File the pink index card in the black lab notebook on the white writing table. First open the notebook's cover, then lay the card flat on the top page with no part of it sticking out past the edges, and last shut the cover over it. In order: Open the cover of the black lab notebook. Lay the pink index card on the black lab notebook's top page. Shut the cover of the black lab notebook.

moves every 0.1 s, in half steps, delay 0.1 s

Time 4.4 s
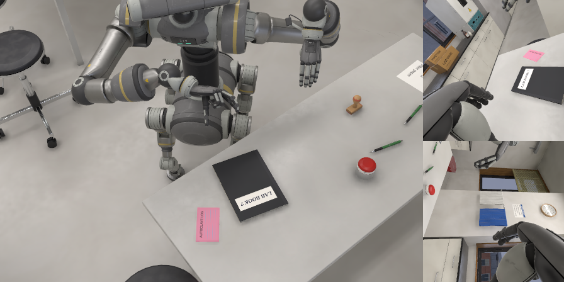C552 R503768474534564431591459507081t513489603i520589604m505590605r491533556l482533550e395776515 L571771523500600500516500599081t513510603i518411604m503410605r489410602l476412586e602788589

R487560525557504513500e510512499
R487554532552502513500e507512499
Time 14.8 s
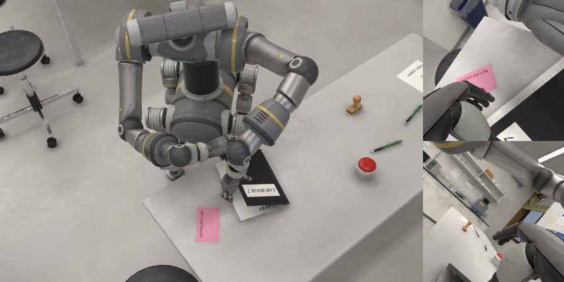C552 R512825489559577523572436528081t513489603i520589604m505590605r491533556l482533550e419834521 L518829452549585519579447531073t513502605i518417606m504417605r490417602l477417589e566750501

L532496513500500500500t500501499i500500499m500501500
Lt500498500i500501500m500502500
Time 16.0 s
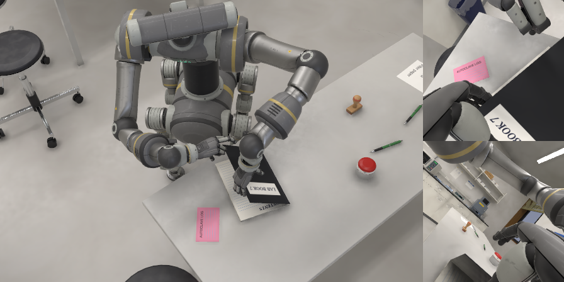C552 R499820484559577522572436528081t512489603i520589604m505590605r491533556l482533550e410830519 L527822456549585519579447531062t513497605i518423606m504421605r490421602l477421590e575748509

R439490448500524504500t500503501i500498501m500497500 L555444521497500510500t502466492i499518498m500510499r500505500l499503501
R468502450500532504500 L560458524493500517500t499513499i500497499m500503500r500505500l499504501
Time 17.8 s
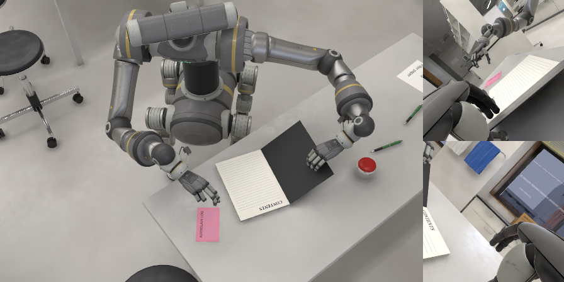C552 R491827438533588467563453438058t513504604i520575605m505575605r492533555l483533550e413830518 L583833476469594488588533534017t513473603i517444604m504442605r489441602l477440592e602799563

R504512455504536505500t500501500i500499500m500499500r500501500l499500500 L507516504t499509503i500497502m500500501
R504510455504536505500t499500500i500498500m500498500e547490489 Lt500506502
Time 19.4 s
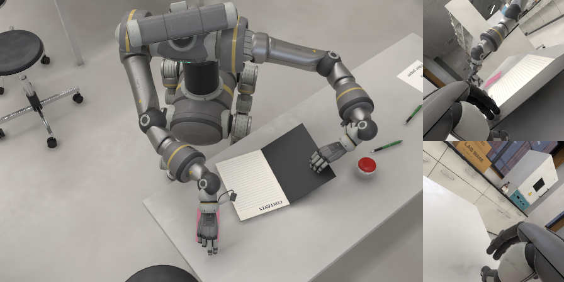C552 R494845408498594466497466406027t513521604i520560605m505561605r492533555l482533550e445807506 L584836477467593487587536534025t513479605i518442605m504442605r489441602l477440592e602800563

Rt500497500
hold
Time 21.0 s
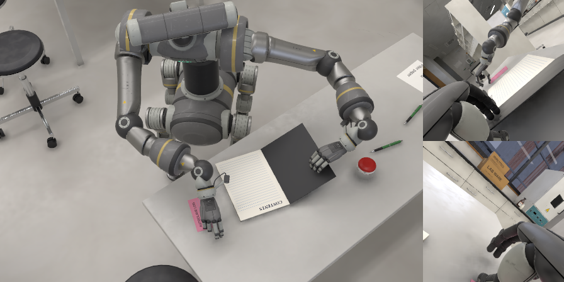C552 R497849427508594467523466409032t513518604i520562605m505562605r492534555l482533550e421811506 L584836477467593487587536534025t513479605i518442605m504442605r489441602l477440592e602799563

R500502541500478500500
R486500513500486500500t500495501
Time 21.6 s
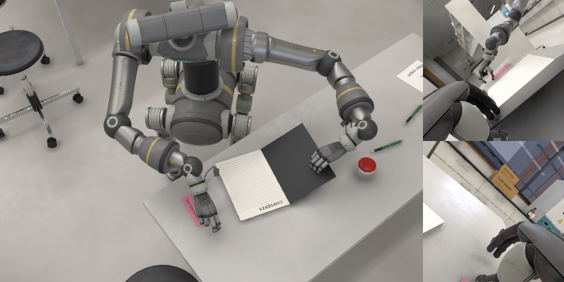C552 R494849430512594468532466412035t514515605i520562605m505562605r492534555l482533550e414810507 L584836477467593487587536534025t513479605i518442605m504442605r489441602l477440592e602799563

Rt498498500
R496502498500498500500t498499500
R491504495500486500500t498500500
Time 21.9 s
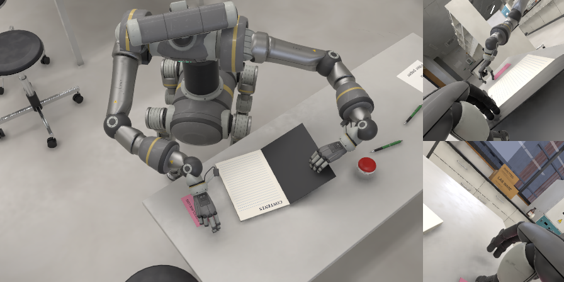C552 R494849430512594468533466412036t513514605i520562605m505562605r492534555l482533550e413810507 L584836477467593487587536534025t513479605i518442605m504442605r489441602l477440592e602799563

R485506494500476500500t498500500
R483506502500482500500
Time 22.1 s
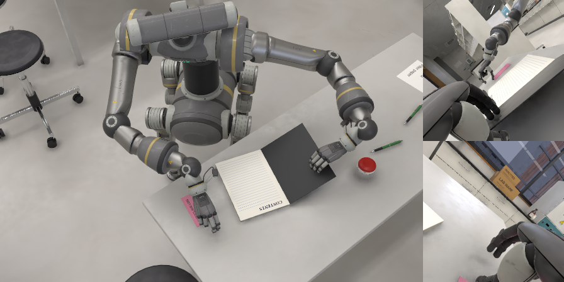C552 R493849429514594469538466414035t513515605i520562605m505562605r492534555l482533550e411809506 L584836477467593487587536534025t513479605i518442605m504442605r489441602l477440592e602799563

R484504516t497499500
R484504530
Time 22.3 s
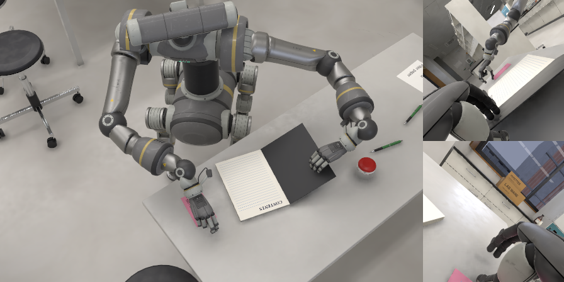C552 R491849430516594470543466416033t513517604i520562605m505562605r492534555l482533550e408809507 L584836477467593487587536534025t513479605i518442605m504442605r489441602l477440592e602799563

R480504541e461506513
R476504548
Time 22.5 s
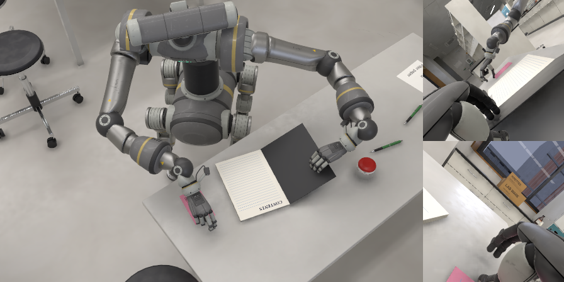C552 R490849432516594470543466416032t511518604i520562605m505562605r492534555l482533550e406809508 L584836477467593487587536534025t513479605i518442605m504442605r489441602l477440592e602799563

R474504552t500496500
R474504552t501496500
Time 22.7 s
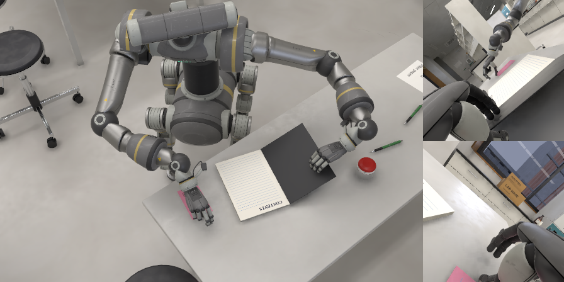C552 R487849437516594469543466416032t511518604i520562605m505562605r492534555l482533550e401810509 L584836477467593487587536534025t513479605i518442605m504442605r489441602l477440592e602799563

R474502552t501495501
R475502555t501495501
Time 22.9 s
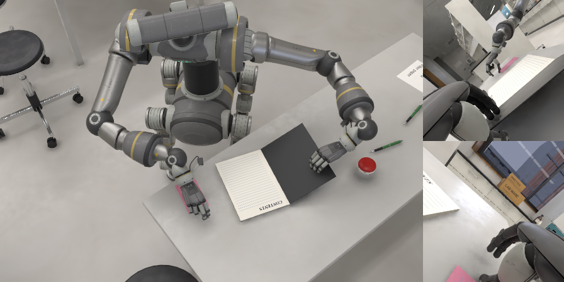C552 R483849444516594469543466416032t511518604i520562605m505562605r492534555l482533550e394812513 L584836477467593487587536534025t513479605i518442605m504442605r489441602l477440592e602799563

R476502553t501495501
R478504545e466504520
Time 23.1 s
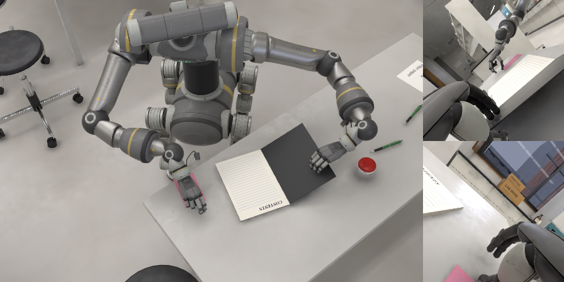C552 R481849450516594469543465417033t512517604i520562605m505562605r492534555l482533550e390813516 L584836477467593487587536534025t513479605i518442605m504442605r489441602l477440592e602799563

R482502536500500500500t501499500i500499500m500498500
R488494521495500497500t501503500
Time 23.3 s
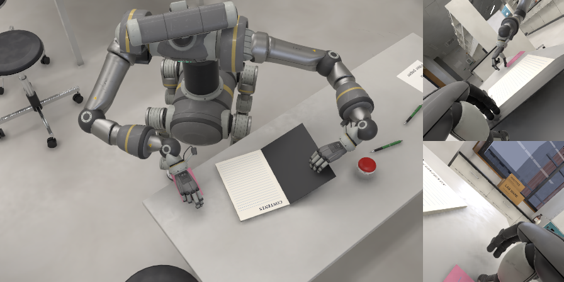C552 R479849453516594469543465416033t512517604i520562605m505562605r492534555l482533550e388813517 L584836477467593487587536534025t513479605i518442605m504442605r489441602l477440592e602799563

R494484511491500495500t501515497i499493499m500493498r500500498l500500498
R490484522488500493500t503529490i498486497m500487495
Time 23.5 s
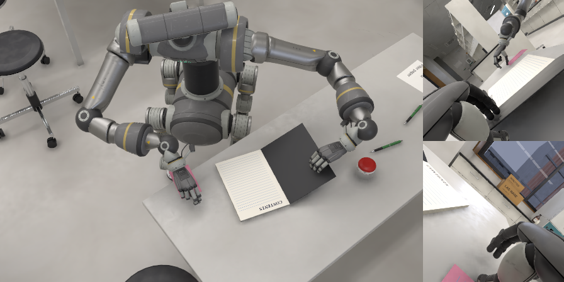C552 R477848456517593467542463417030t513518604i520561605m505561605r492534555l482533550e385814519 L584836477467593487587536534025t513479605i518442605m504442605r489441602l477440592e602799563

R478490545488500493500t503532486i498483495m500485494r500500497l501500498
R463494567484500491500t499490502i501502501m500503502r500500502l500500501e449524556
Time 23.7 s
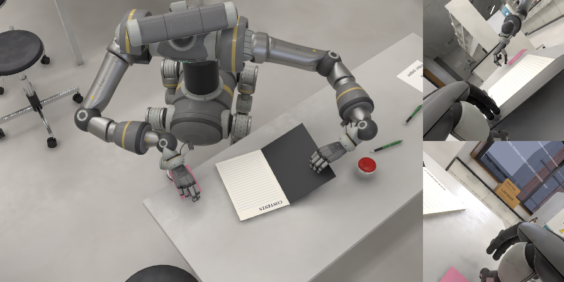C552 R476846459519591463541458419004t514536600i519552603m505552602r492534554l482533549e382817523 L584836477467593487587536534025t513479605i518442605m504442605r489441602l477440592e602799563

R457494579480500491500t498480507m500508504r500500502e440526572
R455496587476500489500e442532589
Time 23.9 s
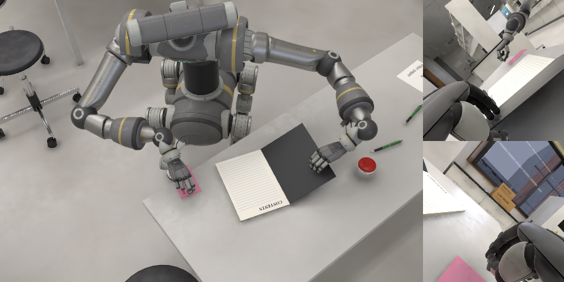C552 R472845466522588457540452422003t514537600i519552604m505552603r492534554l482533549e375819531 L584836477467593487587536534025t513479605i518442605m504442605r489441602l477440592e602800563

R455498587475500487500i500502501m500502501e443534603
R456502585474500486500e449530613
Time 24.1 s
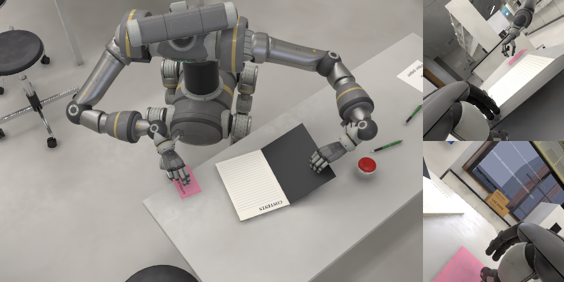C552 R467845476526582449538443427022t513523604i520557605m505557605r492534555l482533550e369823542 L584836477467593487587536534025t513479605i518442605m504442605r489441602l477440592e602799563

R457508579470500484500e457526616
R466520561469500485500
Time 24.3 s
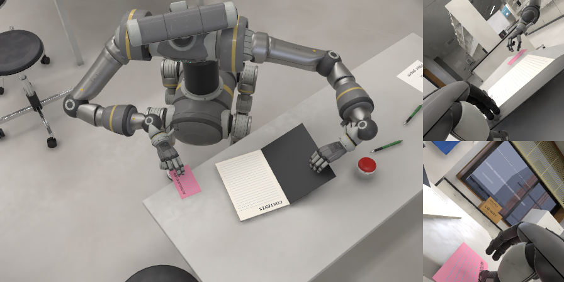C552 R462845484530575441534434433023t513522604i520557605m505557605r492534555l482533550e364826554 L584836477467593487587536534025t513479605i518442605m504442605r489441602l477440592e602799563

R478534540469500485500t500501500
R488544521472500485500
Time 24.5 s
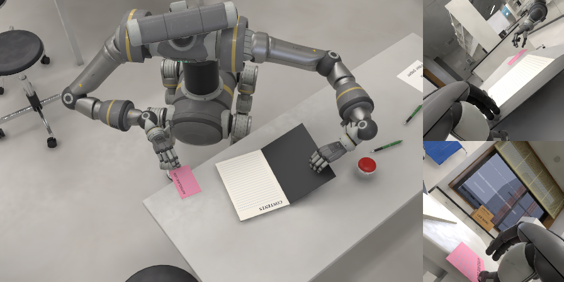C552 R459847490534566433530425441023t513521604i520557605m505557605r492534555l482533550e363829564 L584836477467593487587536534025t513479605i518442605m504442605r489441602l477440592e602800563

R493548512475500487500
R498532504483500493500
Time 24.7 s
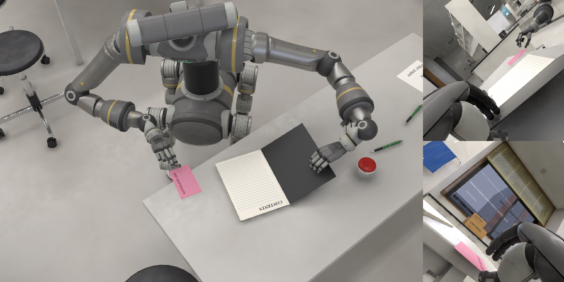C552 R458850492537559428527420447022t513522604i520557605m505557605r492534555l482533550e364831568 L584836477467593487587536534025t513479605i518442605m504442605r489441602l477440592e602800563

R500512500
hold
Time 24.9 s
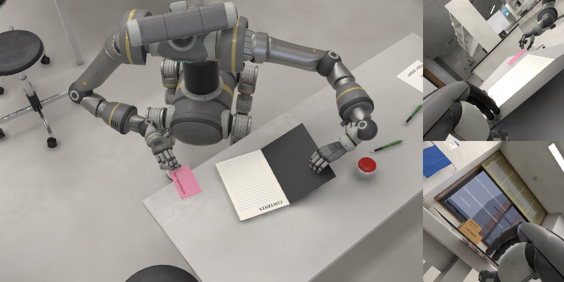C552 R457854492539553424524415453022t513522604i520557605m505557605r492534555l482533550e366834571 L584836477467593487587536534025t513479605i518442605m504442605r489441602l477440592e602800563

hold
R518500492498506499500t500501500i500499500
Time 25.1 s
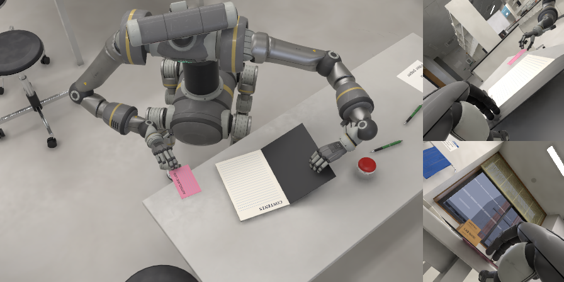C552 R457854492539553424524415453022t513522604i520557605m505557605r492534555l482533550e366834571 L584836477467593487587536534025t513479605i518442605m504442605r489441602l477440592e602800563

R535498483495510497500t500506499i500497499m500498499r500500499l501500499
R533496468493508496500t500502500i500497500m500497500r500500501l501500500
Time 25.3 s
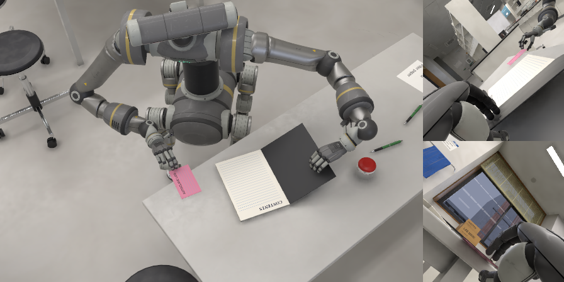C552 R459854491538552423523415453022t513523604i520556605m505557605r492534555l482533550e367836570 L584836477467593487587536534025t513479605i518442605m504442605r489441602l477440592e602799563

R521494461493504496500t500503500i500496500m500496500
R510496474495502497500m500497501r500500501l500500501
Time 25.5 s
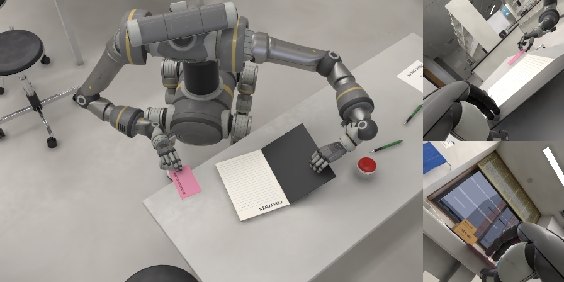C552 R463853488536550421520413455017t513526604i520554605m505555604r492534555l482533549e372840568 L584836477467593487587536534025t513479605i518442605m504442605r489441602l477440592e602800563

R505500491i500499500m500499500
Rt500507498i500497499m500498499r500500498l500500498
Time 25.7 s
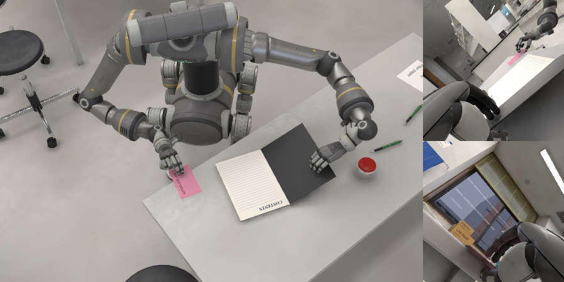C552 R464853485536547420519412456014t513526604i520552605m505553605r492534556l482533550e374841566 L584836477467593487587536534025t513479605i518442605m504442605r489441602l477440592e602800563

Rt500501500i500498500m500497500r500500499l500499500
Rt500502500i500496500m500496500l500500501
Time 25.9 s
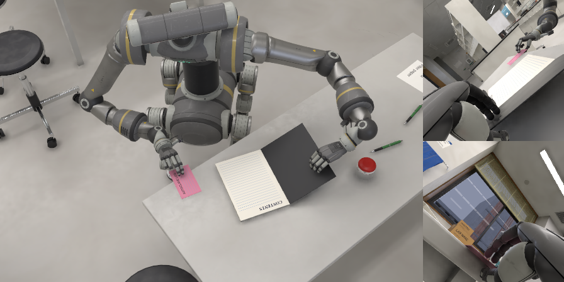C552 R464853485536547419519412457012t513528604i520552605m505552605r492534556l482533550e375841566 L584836477467593487587536534025t513479605i518442605m504442605r489441602l477440592e602800563

Ri500497501r500500501l500500501
Rt500502501i500496500m500496500
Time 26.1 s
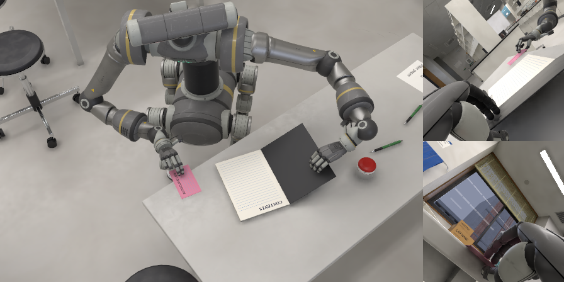C552 R464853485536547419519412457008t513529604i520549605m505550605r492534555l482532550e375841566 L584836477467593487587536534025t513479605i518442605m504442605r489441602l477440592e602800563

Rt500502501i500495500m500496501
Rt500503501i500494500m500496501
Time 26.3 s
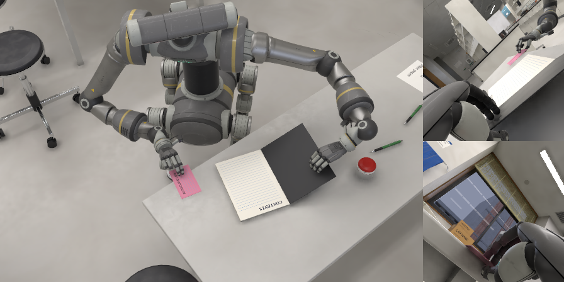C552 R464853485536547420519412457006t513529604i520548606m505548605r492534555l482533550e375841566 L584836477467593487587536534025t513479605i518442605m504442605r489441602l477440592e602800563

Rt500501500i500499500m500499500
Rt500506498i499497498m500498498r500500499
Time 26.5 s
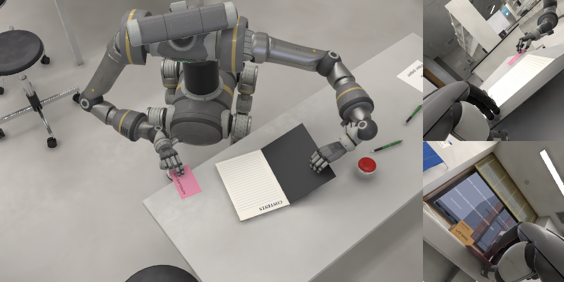C552 R464853485536547419519412457005t513529605i520546607m505546606r492534556l482533550e375841566 L584836477467593487587536534025t513479605i518442605m504442605r489441602l477440592e602800563

Rt501509496i499496497m500497497r500500497l500500498
Rl501500498
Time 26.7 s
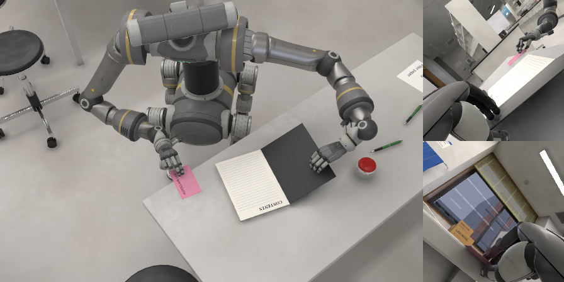C552 R464853485536547419519412457003t513530605i520545606m505546605r492534555l482533550e375841566 L584836477467593487587536534025t513479605i518442605m504442605r489441602l477440592e602800563

Rt500507498
Ri499496498r500500498l501500498
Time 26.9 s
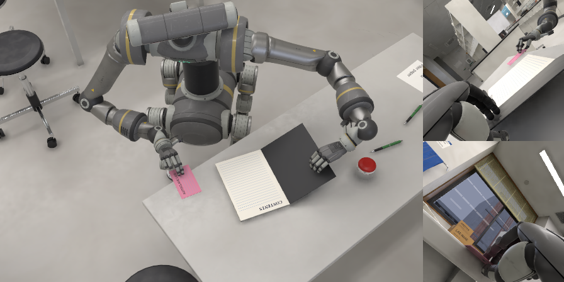C552 R464853485536547419519412457002t513531604i520546606m506546605r492534553l482533549e375841566 L584836477467593487587536534025t513479605i518442605m504442605r489441602l477440592e602800563

R500500500
R500496500
R500474500505500503500r500500498l500500498e490488490
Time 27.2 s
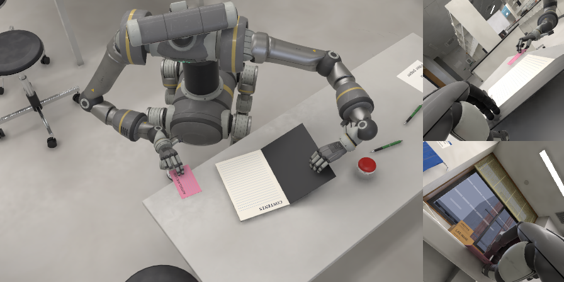C552 R464853485536547419519412457002t513532604i520546605m506547605r492534552l483533547e374841566 L584836477467593487587536534025t513479605i518442605m504442605r489441602l477440592e602800563

R500448500511500506500e483480481
R509428496517500507500e486478463
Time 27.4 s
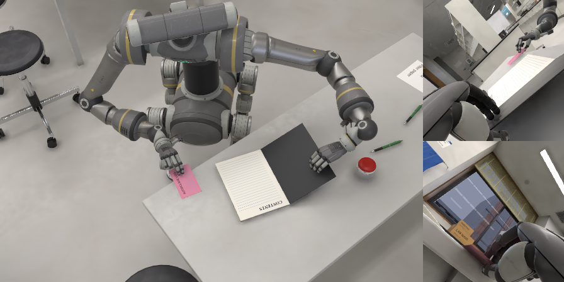C552 R464849485535549421520413455001t513533604i520546605m506546604r492534551l483533546e373839564 L584836477467593487587536534025t513479605i518442605m504442605r489441602l477440592e602799563

R523418492523500508500e498478437
R542420486528500511500t501504498i499496498m499497499r499501499l500501499e522478407
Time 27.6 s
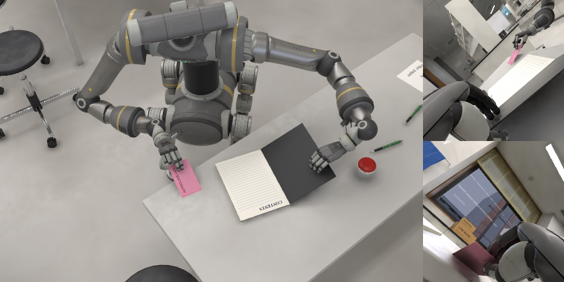C552 R465843485534554423521416451000t513533604i520545605m506546604r492533550l482533545e372838562 L584836477467593487587536534025t513479605i518442605m504442605r489441602l477440592e602799563

R558426482533502514500e548478383
R572434480535502515500e578478371
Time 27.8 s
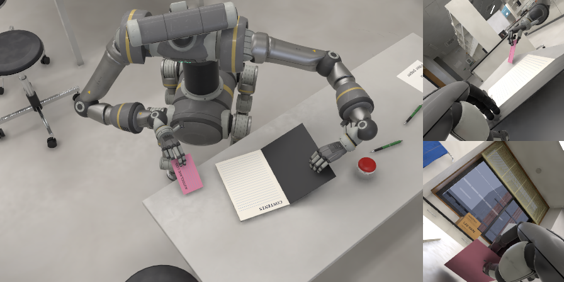C552 R470833483531565430525424440000t513533603i520544605m505546605r492534549l482533545e377834546 L584836477467593487587536534025t513479605i518442605m504442605r489441602l477440592e602799563

R581442478534502517500e599476374
R591458475529502514500e615478390
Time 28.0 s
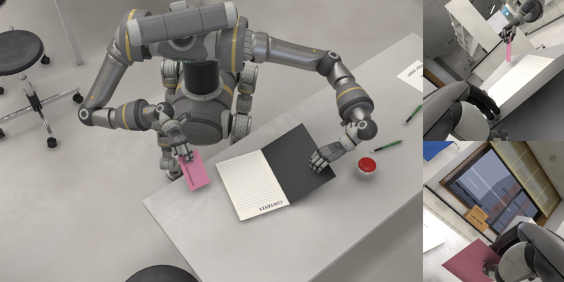C552 R479826481526575439528434431000t513533603i520544604m505545604r491534549l482534544e388832532 L584836477467593487587535534025t513479605i518442605m504442605r489441602l477440592e602799563

R601476474524502511500i499497499r500501499l500501499e623480413
R605492471518504508500e623484438
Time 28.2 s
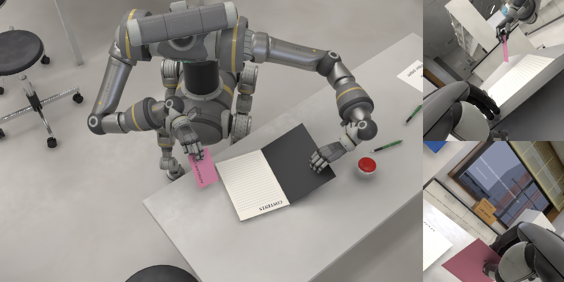C552 R486823479523581445530441425000t513533603i520544604m505545604r491534549l482534544e394831526 L584836477467593487587535534025t513479605i518442605m504442605r489441602l477440592e602799563

R603502470515504506500e617486457
R602506472513504505500e608480466
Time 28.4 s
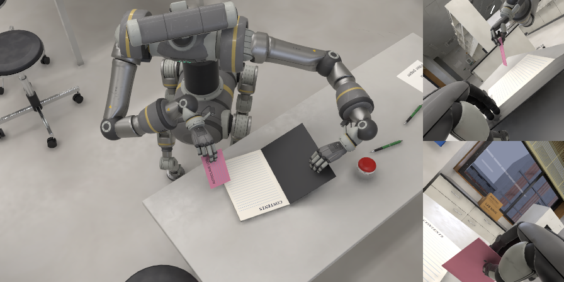C552 R500822475519586452531449420000t513533603i520544605m505545604r491535548l482535544e414828517 L584836477467593487587535534025t513479605i518442605m504442605r489441602l477440592e602799563

R600508473513502505500e593458460
R583506477510502503500e570446461
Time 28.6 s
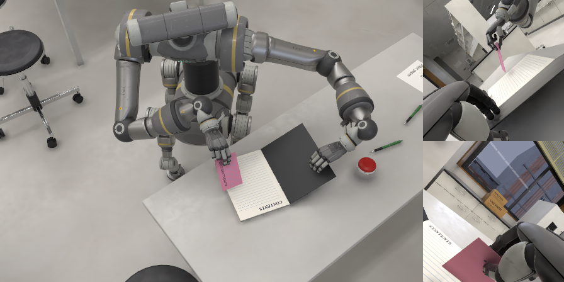C552 R511823472516589456531454417000t513533603i519544605m505545604r491535548l482535544e425824513 L584836477467594487587535534025t513479605i518442605m504442605r489441602l477440592e602799563

R559504484508502502500e548452471
R530502491e524472486
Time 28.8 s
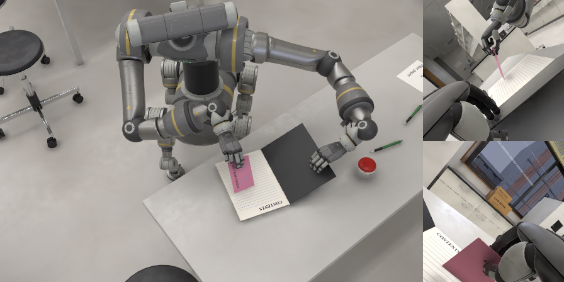C552 R519824470515590459531457415000t513533603i519544605m505545604r491535548l482535544e431818510 L584836477467593487587536534025t513479605i518442605m504442605r489441602l477440592e602799563

hold
R500500500
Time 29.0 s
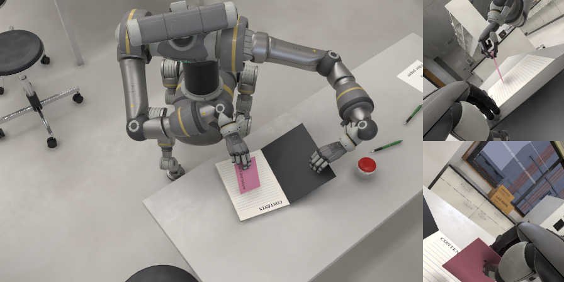C552 R522824470514591461531458415000t513533603i519544605m505545604r491535548l482535544e432817509 L584836477467593487587536534025t513479605i518442605m504442605r489441602l477440592e602799563

hold
R500502500
R501516503498502499500e497496496
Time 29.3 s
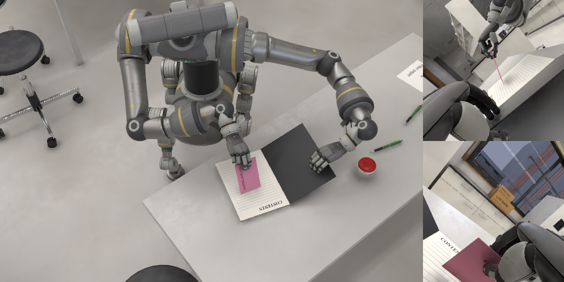C552 R522824470514591461531458415000t513533603i519544605m505545604r491535548l482535544e431817509 L584836477467593487587536534025t513479605i518442605m504442605r489441602l477440592e602799563

R502528505t501503499i500498499e493488492
R503524504500502500500t500501500i500499500m500499500e493484492
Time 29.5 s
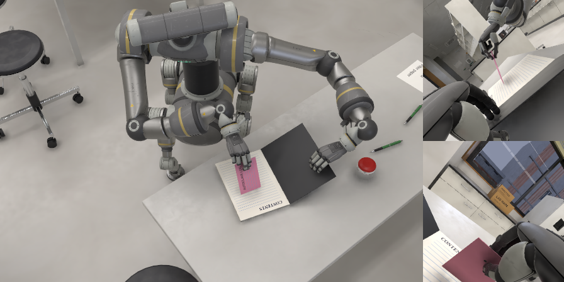C552 R522826470514590460530457415000t513533603i519544605m505545604r491535548l482535544e431816509 L584836477467593487587536534025t513479605i518442605m504442605r489441602l477440592e602800563

R501514503t500499500i500501500m500501500e495484493
R498520508498500499500e490488492
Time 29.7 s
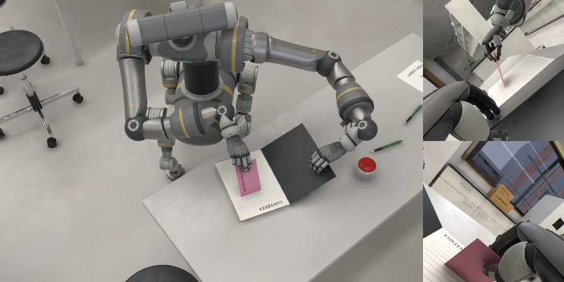C552 R522828470514590460530457415000t513532603i520545605m505545605r491535548l482535544e430814508 L584836477467593487587536534025t513479605i518442605m504442605r489441602l477440592e602799563

R494530515496500498500t500501500i500499500m500500499e485492494
R491538525496500498500t500501500i500499500m500500499e485504503
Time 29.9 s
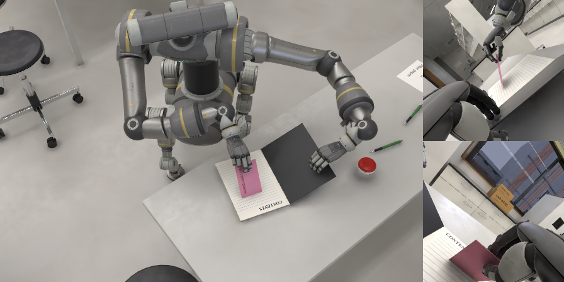C552 R522830471514590459530457415002t512531603i520546605m505546605r491535548l482535544e430814507 L584836477467593487587536534025t513479605i518442605m504442605r489441602l477440592e602799563

R490540531496500498500t500499500i500501500m500502500e485518510
R489542528496500498500t500496499i500506499m500506500e487530516
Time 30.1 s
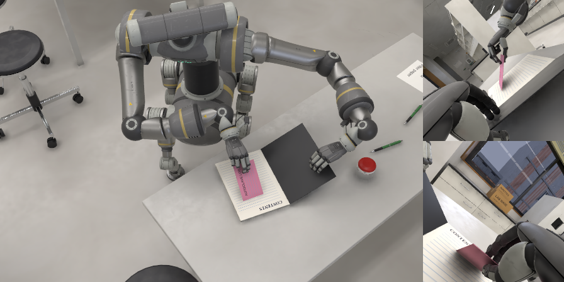C552 R521835474515589458529455416003t512531604i520546605m505546604r491535548l482535544e427815508 L584836477467593487587536534025t513479605i518442605m504442605r489441602l477440592e602799563

R490542522496500500500t500498500i500504500m500504501r500500502l500500501e490542522
R496538516t500496500i499507500m500507501e495546529
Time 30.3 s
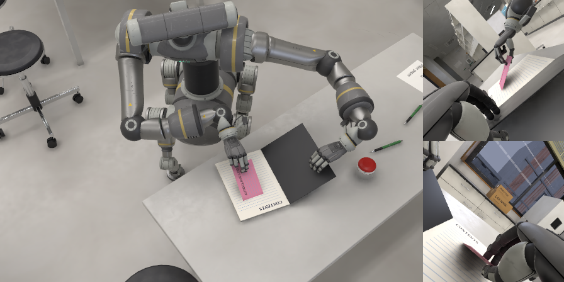C552 R520839477516589456529453416008t512528603i520549605m505549604r491535548l482535544e426820510 L584836477467593487587536534025t513479605i518442605m504442605r489441602l477440592e602799563

R497530510t501496500i499506500m500504501e498544529
R495518509t501491500i499510499m500507500r500500502l500500501e496528520
